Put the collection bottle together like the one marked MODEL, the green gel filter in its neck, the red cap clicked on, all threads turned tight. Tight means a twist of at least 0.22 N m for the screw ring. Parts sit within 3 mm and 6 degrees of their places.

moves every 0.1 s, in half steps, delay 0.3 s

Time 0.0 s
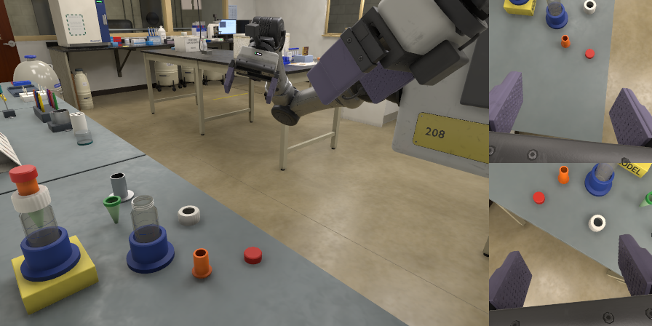C524 R500538441472573438404479519094e537565518 L527516340446570546574515565094e596540280

hold
B505500495
B518500484
B534500470
B545501461
B546502460
B537503468
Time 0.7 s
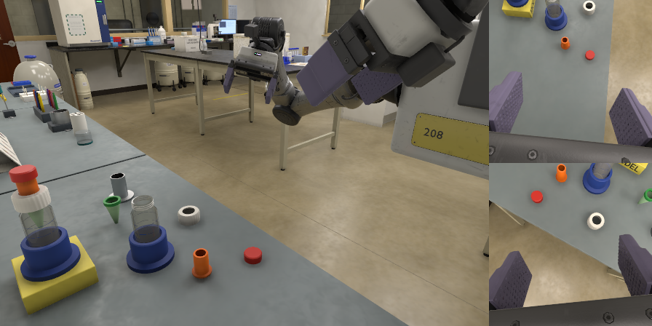C524 R499539442470574439405479522094e537565518 L522516340447571547576515563094e591540278

B520502482
hold
hold
hold
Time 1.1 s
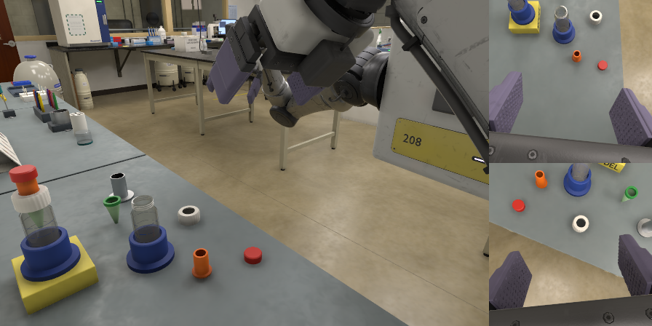C524 R489538442464573442408479532094e536565514 L502515338452570552582515555094e565540270

hold
hold
hold
hold
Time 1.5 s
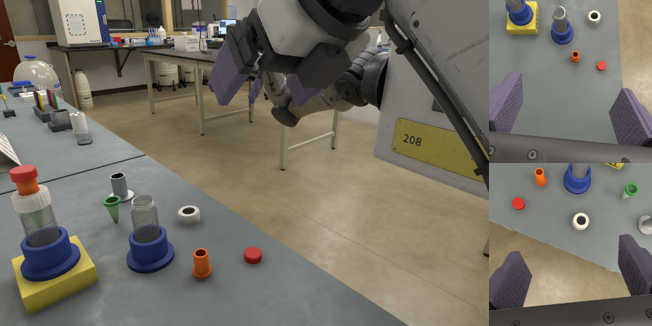C524 R490538443464574443407479532094e536565514 L503516339452570553583515554094e563540270

R501518516498504498472
R493538529497508495500
R467556524495516495500
R439568509495524495500
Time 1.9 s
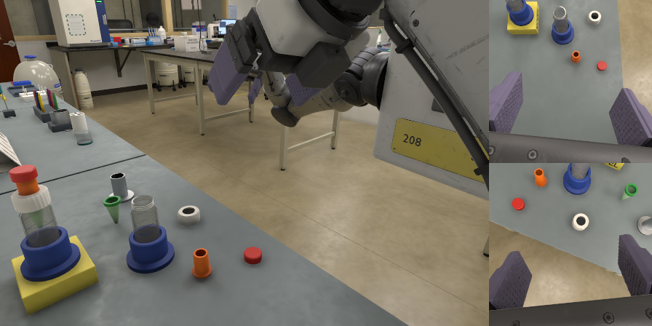C524 R490538443464573443408479532094e536565514 L502516339452570553583515554094e563540270

R418568491495528495500
R411560477494528497500
R406552468494526499500
R407550464494526499500e453474499
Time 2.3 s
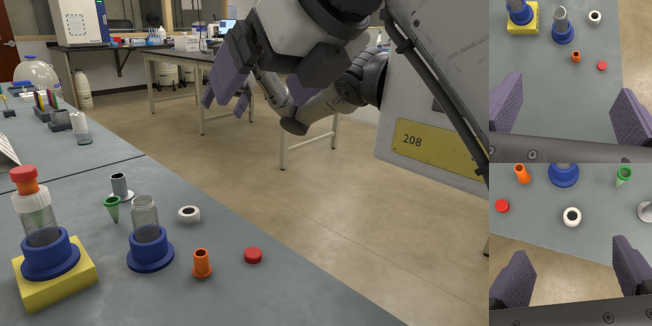C524 R481551446459573445412484545078e543573512 L502516339452570553583515554094e563540270

R408548460494524499500
R406546458496524499500
R406542456496526499500
R406542456494526499500
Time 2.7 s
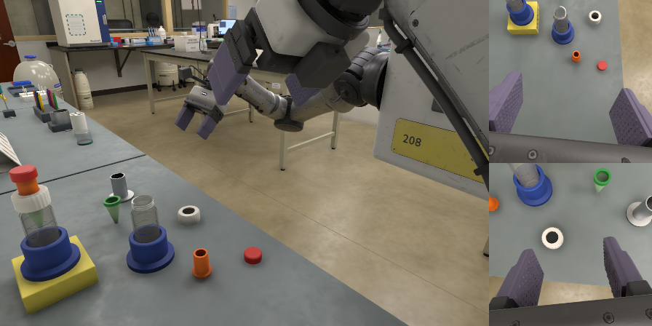C524 R461563439451572451422489561066e537570512 L502516339452570553582515554094e563540270

R410540457494524501500
R416536460494522501500
R423534463494520501500
R425532468494520501500e448522452
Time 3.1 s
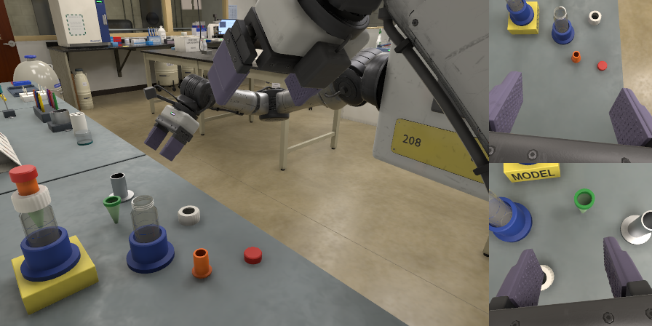C524 R442572430444571457433492574066e522562509 L502516339452570553582515554094e563540270

R429530466494520501500e456562433
R436530464494518499500
R441526469494516499500
R455520477494514499500
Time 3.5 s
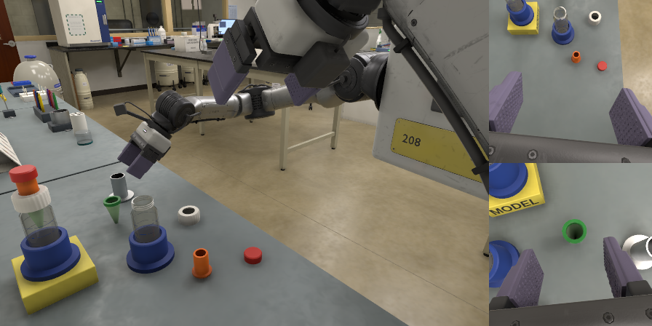C524 R426580423438569463445495583066e509558502 L502516339452570553583515554094e563540270

R472512487496512499500
R489506494
R496502499498502502500
R500500502
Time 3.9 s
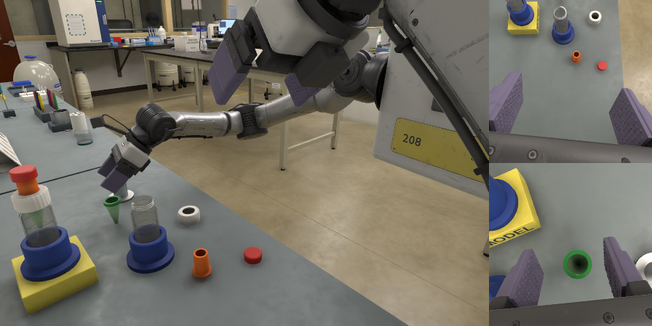C524 R415585417435569467454499589066e502570489 L502516339452570553582515554094e563540270

hold
hold
R500502500
R500518502
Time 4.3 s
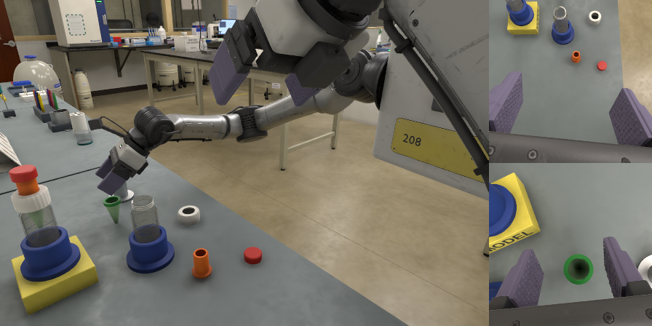C524 R414585417434568468456500590066e502572487 L502516339452570553583515554094e563540270

R497536504
R498544502
R500540502500500500470
R500530502
R500518500
